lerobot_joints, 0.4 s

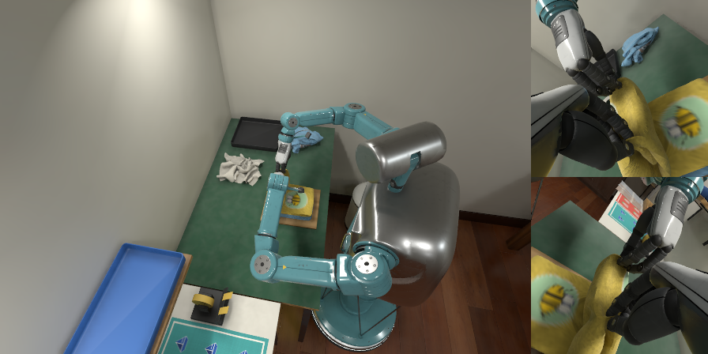R joints 78 47 -69 91 105 -73 -51, 496 -177 183, 0 0 -100, 1 100 0, 0, tips 14 44 123, 22 55 125, 4 55 125. L joints 74 16 -69 101 58 -72 18, 465 -59 183, 0 0 -100, -50 87 0, 0, tips 15 -41 123, 23 -55 124, 5 -56 124. Torso joints 298. Base. Camera 164 594 1195, 30 -54 -78, -90 -43 -5
{"right_j1.pos": 78.0, "right_j2.pos": 46.9, "right_j3.pos": -68.5, "right_j4.pos": 91.3, "right_j5.pos": 105.0, "right_j6.pos": -72.8, "right_j7.pos": -51.0, "right_grip.pos": 0, "right_thumb_x.pos": 13.7, "right_thumb_y.pos": 44.4, "right_thumb_z.pos": 122.6, "right_index_x.pos": 21.6, "right_index_y.pos": 54.5, "right_index_z.pos": 124.9, "right_middle_x.pos": 3.9, "right_middle_y.pos": 54.7, "right_middle_z.pos": 124.6, "left_j1.pos": 74.1, "left_j2.pos": 15.9, "left_j3.pos": -69.5, "left_j4.pos": 101.4, "left_j5.pos": 58.0, "left_j6.pos": -71.6, "left_j7.pos": 18.4, "left_grip.pos": 0, "left_thumb_x.pos": 15.2, "left_thumb_y.pos": -41.2, "left_thumb_z.pos": 123.2, "left_index_x.pos": 23.1, "left_index_y.pos": -54.7, "left_index_z.pos": 124.5, "left_middle_x.pos": 4.9, "left_middle_y.pos": -56.0, "left_middle_z.pos": 124.1, "t1.pos": 297.7, "forward.pos": 0.0, "left.pos": 0.0, "turn_left.pos": 0.0}

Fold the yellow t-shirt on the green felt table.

{"right_j1.pos": 76.6, "right_j2.pos": 48.7, "right_j3.pos": -68.5, "right_j4.pos": 94.0, "right_j5.pos": 104.5, "right_j6.pos": -71.6, "right_j7.pos": -50.5, "right_grip.pos": 0, "right_thumb_x.pos": 19.7, "right_thumb_y.pos": 72.9, "right_thumb_z.pos": 106.6, "right_index_x.pos": 19.3, "right_index_y.pos": 32.8, "right_index_z.pos": 113.9, "right_middle_x.pos": 4.6, "right_middle_y.pos": 44.6, "right_middle_z.pos": 119.7, "left_j1.pos": 73.0, "left_j2.pos": 16.0, "left_j3.pos": -70.2, "left_j4.pos": 103.2, "left_j5.pos": 56.3, "left_j6.pos": -71.7, "left_j7.pos": 20.1, "left_grip.pos": 0, "left_thumb_x.pos": 19.3, "left_thumb_y.pos": -72.6, "left_thumb_z.pos": 106.5, "left_index_x.pos": 19.5, "left_index_y.pos": -34.8, "left_index_z.pos": 114.7, "left_middle_x.pos": 4.6, "left_middle_y.pos": -46.7, "left_middle_z.pos": 119.8, "t1.pos": 297.7, "forward.pos": 0.0, "left.pos": 0.0, "turn_left.pos": 0.0}
